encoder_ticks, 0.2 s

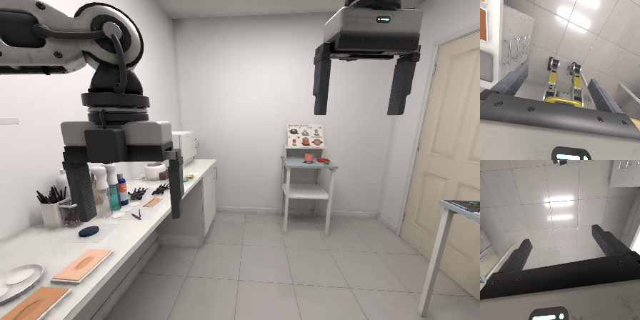R joints 158 -18 143 53 -149 -115 -18, 416 -207 1354, 0 0 -100, 0 100 0, 110. L joints 142 31 -109 93 -47 98 -122, 383 127 1212, 0 0 -100, 0 -100 0, 110. Torso joints 410. Base. Head -4 13. Camera 133 -6 1337, 97 -7 -22, -7 -100 0
3845,1840,3671,2654,348,736,1847,110,3658,2400,807,3108,1517,3163,659,110,410,0,0,2048,2004,2190

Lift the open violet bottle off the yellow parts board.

3844,1840,3670,2656,347,737,1846,110,3657,2400,807,3107,1517,3163,657,110,410,16,0,2021,2004,2190
